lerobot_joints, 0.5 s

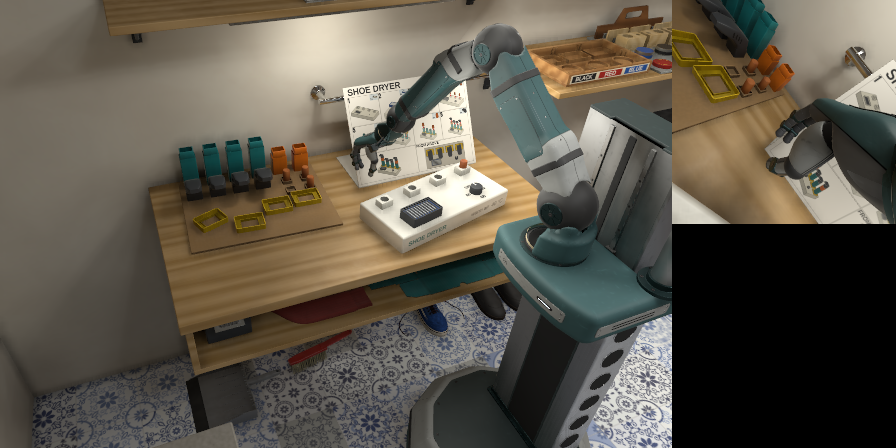R joints 74 38 104 1 -1, 235 -575 892, -1 -1 -100, 28 -96 0, 34, tips 14 22 124, 24 71 125, 6 72 125. Torso joints 628. Base. Camera 827 643 1751, -30 -73 -62, -93 37 1
{"j1.pos": 74.4, "j2.pos": 38.1, "j3.pos": 103.8, "j4.pos": 1.0, "j5.pos": -0.9, "grip.pos": 36, "thumb_x.pos": 14.5, "thumb_y.pos": 22.1, "thumb_z.pos": 123.9, "index_x.pos": 24.1, "index_y.pos": 71.1, "index_z.pos": 125.0, "middle_x.pos": 6.4, "middle_y.pos": 71.7, "middle_z.pos": 124.8, "t1.pos": 628.4, "forward.pos": 0.0, "left.pos": 0.0, "turn_left.pos": 0.0}

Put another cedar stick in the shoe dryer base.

{"j1.pos": 68.6, "j2.pos": 51.6, "j3.pos": 79.3, "j4.pos": 12.1, "j5.pos": -0.6, "grip.pos": 36, "thumb_x.pos": 14.6, "thumb_y.pos": 21.9, "thumb_z.pos": 123.9, "index_x.pos": 24.1, "index_y.pos": 71.1, "index_z.pos": 125.0, "middle_x.pos": 6.5, "middle_y.pos": 71.8, "middle_z.pos": 124.8, "t1.pos": 628.4, "forward.pos": 0.0, "left.pos": 0.0, "turn_left.pos": 0.0}
